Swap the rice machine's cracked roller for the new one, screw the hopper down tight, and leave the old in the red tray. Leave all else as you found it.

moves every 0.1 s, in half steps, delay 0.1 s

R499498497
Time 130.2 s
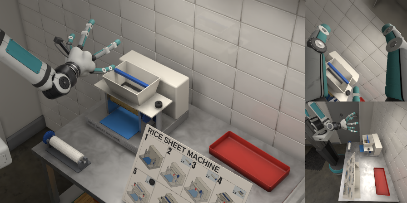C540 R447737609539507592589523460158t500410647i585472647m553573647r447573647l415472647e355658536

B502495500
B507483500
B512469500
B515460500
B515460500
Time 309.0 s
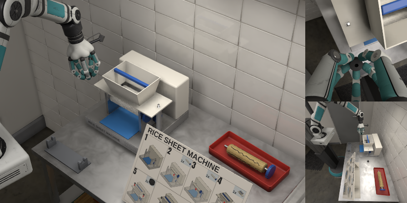C540 R434794654518597486457495410026t500480647i520493646m512517646r488517647l480494646e388683581

R559494556499514497500
R554508546500510500500
R540520522502506501500
R525524502501502498500
R511514495
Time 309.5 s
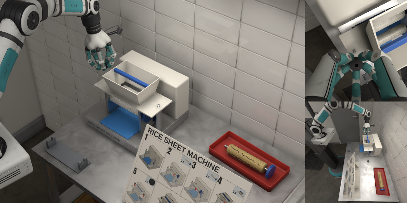C540 R446797665517597484449495414026t500480647i520493646m512517646r488517647l480494646e394694589

R502502497i494502498m497495498r503493497l507502497
hold
hold
R502514494
R504530493
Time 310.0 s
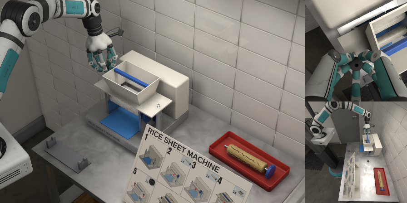C540 R447798664518597484449495414026t500479647i520493646m513517646r488517647l480493646e395696589

R504530493
R503520495
R501514496
R499514494
R498514496
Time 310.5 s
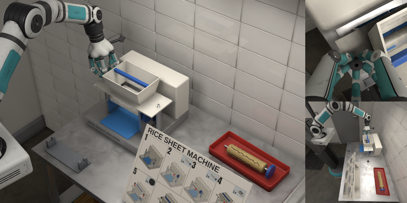C540 R447805664518597484449495414026t500479647i520493646m513517646r487517647l480493646e396698591

R499512497
hold
hold
hold
R499502497502516494500
R499502497502532489500
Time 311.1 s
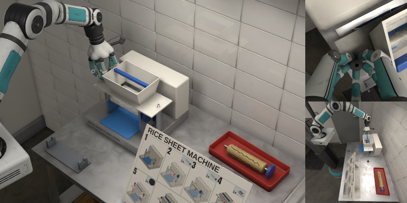C540 R447807664518597484449495414026t500480647i521493647m513517647r488517647l481493646e397699591

R498502496503542485500
R498502496503552481500
R499502497510572478500
R499502497518588476500t500506497i492503496m495496497r502495498
R499500497523594477500
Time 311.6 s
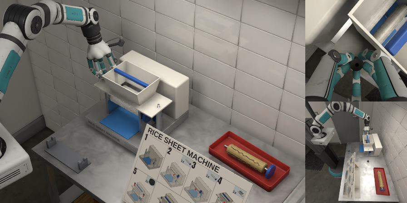C540 R447807664524595479417509445025t500479647i521492647m514516647r489517646l481494646e395701593

R501500496524598478500i492504496m494497498l505501498
R501500496526600479500
R501500496526600479500i492505496m495499499r499495500l506500497
R501500496526600476500
R501500496526600476500
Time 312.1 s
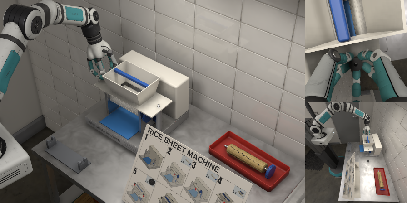C540 R447808664523595479411529536025t500478647i520492647m512515646r489516646l480493646e395701593

R501500496524600478500i494504496m498498499r501495498l507502496
R501500496524600478500
R501500496523600477500i496502498m500497500r503495498l509503496
R501500496523600477500
R501500496526600476500
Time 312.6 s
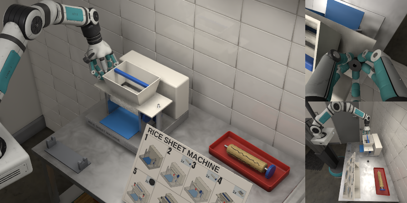C540 R447808664523595479485525596026t500479647i519493645m511516645r487517647l479492647e395701593

R501500496526600476500
R501500496524600478500t500507497m498496498r503493496l509503495
R501500496524600478500
R501500496526600476500
R501500498526600476500
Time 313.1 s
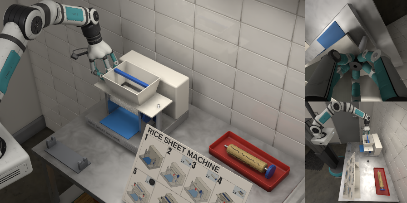C540 R447808664523595479579494561026t500481646i519493645m513518647r487518648l480494647e395701593

R501500498524598478500t500504498i497502500m496494497l509502495
R502500497524598478500
R502500497524600475500
R502500497524600475500
R502500497524600478500
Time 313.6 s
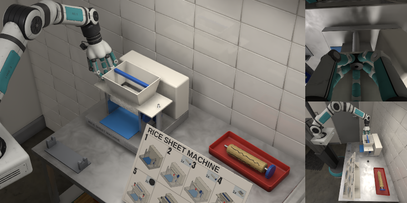C540 R447808664523595479594472480026t500482645i519494646m513518647r487519648l481495645e395701593

R503500495524598478500t500502500i496503498m494493496r504490495l507500497
R503500495517570482500
R502500494508530491500
hold
Rl505500499
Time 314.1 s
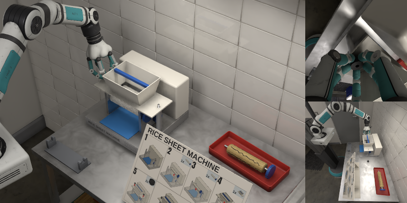C540 R447807664523595480554470421027t500481645i520494646m514518648r488518647l482495644e395701593

Ri496503498m493494496r503492496l504501499
R501502496497500498500t500501499i498501499m497497498r501496498l502500499
R501500496497498498500t500499500i501500500m501500500r500501500l501500500
R501500496497496498500m501500500l499500500
R501498496497494498500t500499500i501500500m501501500r499500500
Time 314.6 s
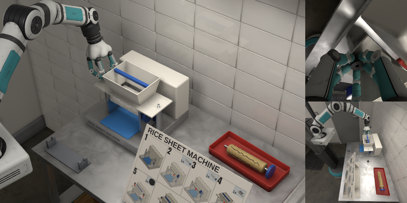C540 R447807664524595479554469422029t500480645i521493647m515519648r487519648l481494645e395702594

R498494499486466503500t500499500i501500500r499500500l499500500
R494490501473426511500t500498500i502499500m501502500r499501500l498499500
R494488501467406517500t500494500i505498500m503504499r497505499l494498500
R496490499468404519500t500494501m502503499r497504499l493498501
R496494499470406523500t500495501m501502499r498502499
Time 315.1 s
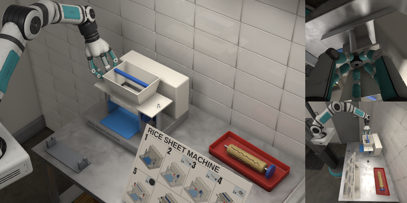C540 R446806664529592475589464471036t500476645i524492647m516522647r485522647l477493645e394703595

R497496498469406525500l498499502
R499498497469404525500
R501498496469406528500
R501498496469406528500
R499498497471406526500
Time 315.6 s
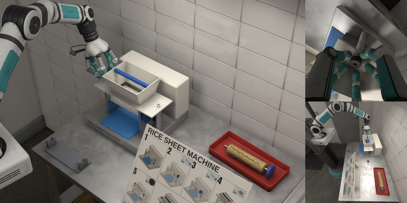C540 R446805665529592474579492560040t500472646i526491647m517523647r484523647l473491647e393703595

R499498497471406526500
R499496497471406526500
R501498496471406526500
R499498497471404526500
R499498497471404526500
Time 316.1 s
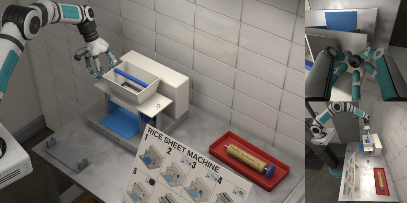C540 R446806665529592475499527596040t500472646i526491647m517523647r484523647l474491647e393703595

R499496497469406525500
R499498497469406525500
R499498497469406528500
R501498496469406528500
R501498496471406526500
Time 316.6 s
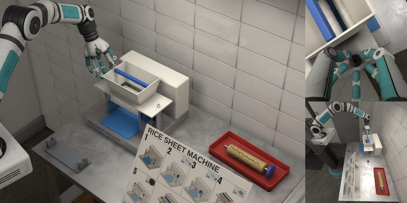C540 R446805665529592474420538546040t500472646i526491647m517523647r484523647l474491647e393703595

R498498496471404526500
R498496496471404526500
R501500496472408527500
R503502495475410527500
R504504493478410529500
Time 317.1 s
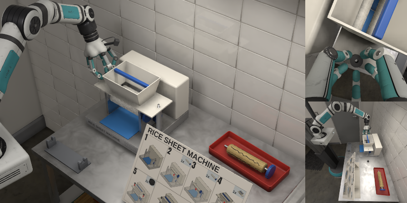C540 R446806665529592475412515456040t500472646i526491647m517523647r484523647l474491647e393703595

R506506492480410530500
R506506492483418525500
R503502495493452514500
hold
hold
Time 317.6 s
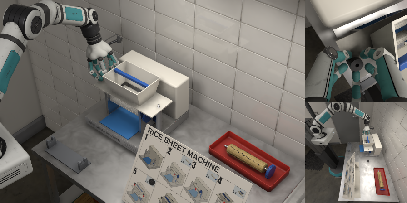C540 R447808664525595479456492411040t500472646i526491647m517523647r484523647l474491647e395702594

R498498496500500500500i499500500m499499500l501500500
Rt500503500i496501500m497497500r502497500l504502500
Rt500505500i495502500m497496500r503496500l505502500
Ri495502500m497495500l505502500
Rt500505500i495502500m497495500r503496500l506502500
Rt500505500i499500499m497495499r503496500l506502499
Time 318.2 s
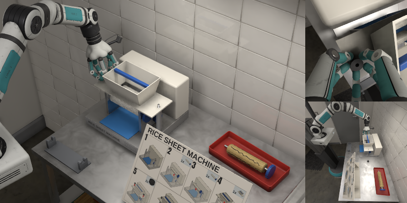C540 R447808664525595479456492411030t500478646i522493647m514518647r487519647l478493647e395701594

Rt500505500m498497499r503496500l501500499
R501498496t500499500i500500499m499499499r503495500
Rt500503498i493502498m496495497r502497498l506502497
Rt500507496i489504495m494491495r504493495l512504495
Rt500508496i489504495m493491495r505493495l513504495
R499498497506526494500l512504495
R498498496514564486500
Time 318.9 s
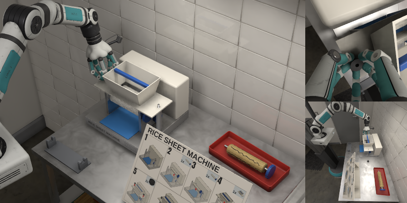C540 R447808664525595479456492411025t500480646i521493647m512517647r488516646l480493647e395701594

R498498496521586480500
R498498496524594478500r504492496l511503495
R501498496526598479500
R501498496526600479500i490507495m494494497r503493497
R501498496527598477500
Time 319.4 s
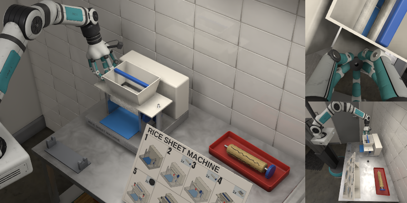C540 R447808664523595478407516468024t500478647i521491647m513515646r489516646l480494647e395702594

R501498496526598476500
R501498496524598478500t500509496i491507495m495496498r502493497l512502494
R501500496523598477500
R501500496524598475500
R501500496524598475500i493506497l513501494
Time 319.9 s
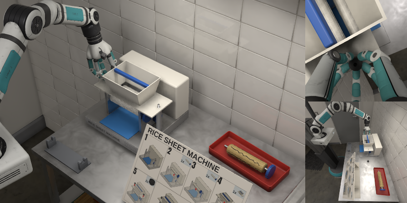C540 R447808664523595479433531567025t500478647i519492646m511515645r488516646l479493648e395701594

R501498496524600478500
R501500496524600478500
R501500496524598475500i495504498m498495499r504492496l514502493
R499500494524598475500
R499500494523598477500
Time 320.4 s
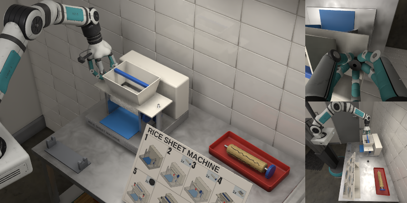C540 R447808664523595479513518597025t500479647i518494646m510516646r487516647l479493648e395701593

R501500496523598477500t500508496i496503499m498493498r505491495
R501500496523598477500
R501502496526598476500i496502499m497492496r506490494l514503492
R501502496526598476500
R501502496523598477500
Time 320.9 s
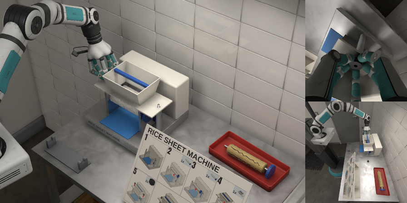C540 R447807664523595480591486538025t500481645i519494645m512518647r487518647l480493647e395701593

R501502496523598477500m494491495r504488494l512503494
R501502496523598477500
R501502496524598478500
R502502497526600476500t500504499i494503498m492491494
R502502494522590478500
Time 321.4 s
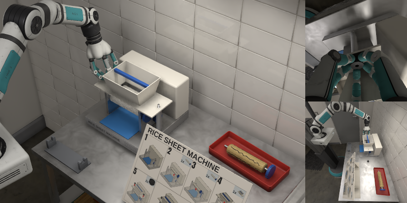C540 R447807664523595480578470445026t500482645i520494647m514518648r488519647l482495646e395701593

R502502494512552486500
Ri493505496m491491494r505487493l510502496
R502504494499502497500m490490493
hold
hold
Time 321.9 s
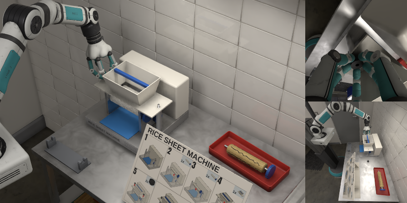C540 R447807664523595479553470421026t500481645i520493647m514518648r489518647l482495646e395701593

R501504496497498498500t500503499i495504498m493493496r503492496l507501498
R501504496497496498500t500501500i499501499m498498499r501498499l502500499
R501502496497494498500t500499500i501500500m501500500r500501500l500500499
R501502496494486498500m501500500l499500500
R497498498482454505500t500499500i501500500m501500500r499500500l499500500
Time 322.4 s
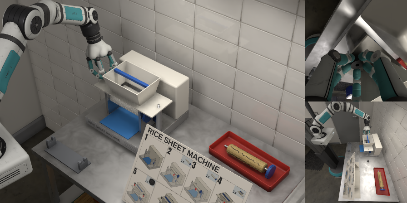C540 R447807664524595479554468422028t500481646i521493648m514519648r488519647l481495646e395702594

R494492501469418513500t500499500i501499500m501501500r499500500
R494490501466402518500t500496500i503498500m502502499r498502500l497499500
R494490501468402522500t500493500i506498499m503505498r497504499l494498500
R497494498469404525500i505499499m502503498l494498500
R499496497471406526500t500496501l496498501
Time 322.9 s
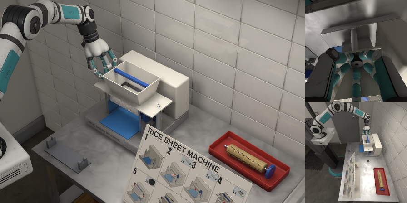C540 R446806664529592474593467486035t500476646i524492647m516521648r486521647l478494646e393703595

R499498497471406526500i501500500m499500500
R499498497471406526500m499500500r499500500
R499498497471406526500
R499498497471406526500
R501498496468406527500
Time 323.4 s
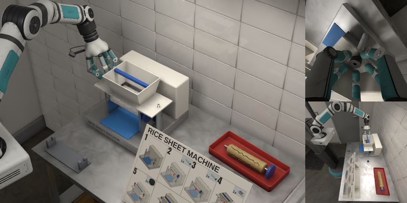C540 R446806665529592475570497571040t500472647i527492647m517523647r484523646l474492647e393703595

R501498496468404527500
R499498497471404526500
R499498497471406526500
R498498496471406526500
R499498497471406526500
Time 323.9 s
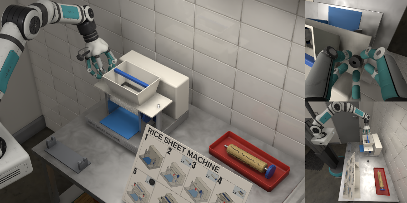C540 R446806665530592474484531594040t500472647i527492647m516523647r484523646l474492647e393703595

R499496497471406526500
R499498497469406528500
R499498497469406528500
R501498496471406526500
R501496496471404526500
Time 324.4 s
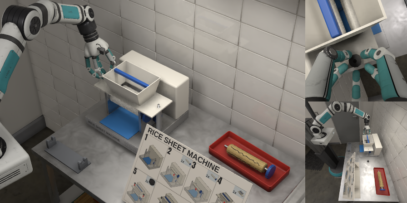C540 R446806665529592474413537532040t500472647i527492647m516523647r484523646l474492647e393703596

R499498497471406526500
R501502496472408527500
R502504494477408528500
R506504492478410529500
R506506492481410528500
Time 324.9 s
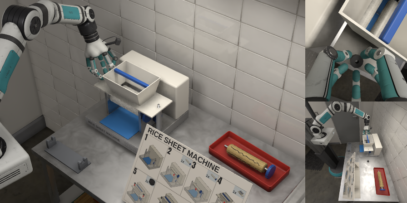C540 R446807664528593476423506436040t500472647i527492647m516523647r484523646l474492647e394702595

R504506493486428524500
R502500494494464513500
hold
hold
hold
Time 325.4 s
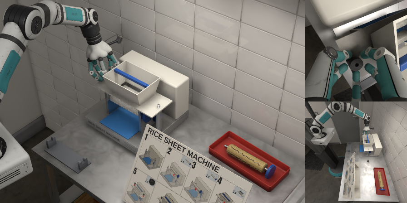C540 R447808663524595478456491411040t500472647i527492647m516523647r484523646l474492647e395702594

Rt500503500i497501500m498497500r501498500l504501500
Rt500505500i495501500m497496500r502496500l505502500
Rt500505500i495501500m497496500l505502500
Rt500505500i495501500m497496500r503496500l506502500
Rt500505500i495502500m497496500r503496500l501500500
Rt500501500i499500500m497496500r503496500l501500499
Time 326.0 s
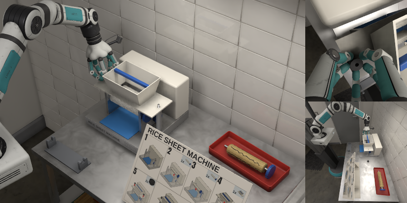C540 R447808664524595479456491411031t500477647i523493647m513519647r486519646l478493648e395702594

Rm500499500r503496500
Rt500503499i496501499m499498499r501499500l504501499
Rt500507497i491503496m496494497r503496497l508502497
Rt500509497i489504495m495492496r504494496l510503496
R499498497505518496500t500507497i491503496m496494496r503495497l508502496
R499498497514556486500
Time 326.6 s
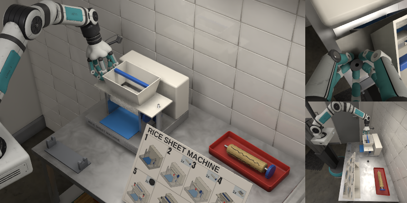C540 R447808664524595479454492412025t500479647i521493647m512517647r488516646l479494647e395702594

R499498497521584480500r503495497l507502497
R499498497523594480500i491503496m496494497
R501498496526598479500t500507496i490504495m495494497r503494497l508502496
R501498496527598477500t500508496l508501496
R501498496527598477500m495496498r502495498
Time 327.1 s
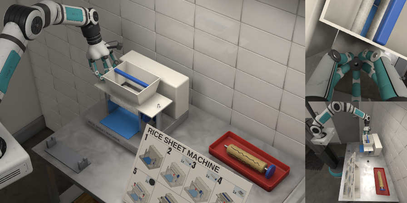C540 R447808664524595479403520484024t500478647i521492647m512515646r489516645l479494647e395702594

R501498496524598478500t500507497i492505496m496497499l508500497
R501498496524598478500t500508496i492505496
R501498496524598478500t500509496i491505496m496496498r503493497l509502496
R501498496523598477500t500510495l510502495
R501498496523600477500i492503496r503492497
